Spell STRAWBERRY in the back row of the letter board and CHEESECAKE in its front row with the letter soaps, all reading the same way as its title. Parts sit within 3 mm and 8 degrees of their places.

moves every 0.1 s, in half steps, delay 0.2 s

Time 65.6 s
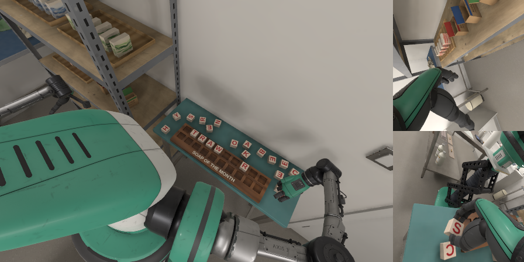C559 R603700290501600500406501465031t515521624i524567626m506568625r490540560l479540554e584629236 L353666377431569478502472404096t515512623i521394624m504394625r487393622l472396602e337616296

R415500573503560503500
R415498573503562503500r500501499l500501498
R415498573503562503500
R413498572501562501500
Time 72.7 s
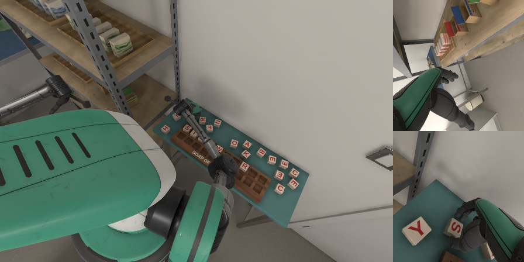C559 R502713401500600500557500582043t515517625i524576626m506575625r490540566l478539559e536672309 L353666377431569478502472404096t515512623i521394624m504394625r487393622l472396602e337616296

R500500500t500505500i500493500m500495500
R500498500t500501500i500496500m500495500
R500488500m500499500
R500476500t501508499i499495499m500498499r500500499e507488507
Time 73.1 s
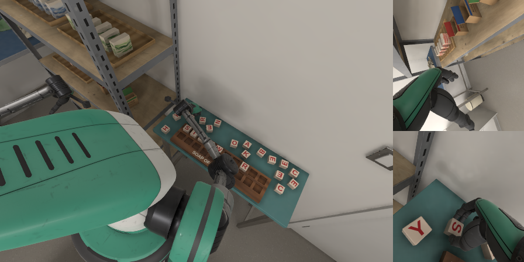C559 R502713401500600500557500582034t515521625i524569626m506570625r490540566l478539559e536672309 L353666377431569479502472404096t515512623i521394624m504394625r487393622l472396602e337616296

R500458500t501514497i499493498m500496498r500500497l501500498
R503448497t501518496i499491498m500494498
R508450486500492500500i499491497m500494498r500500497l501501497
R513460471500480500500i499490497m500493497r500500497
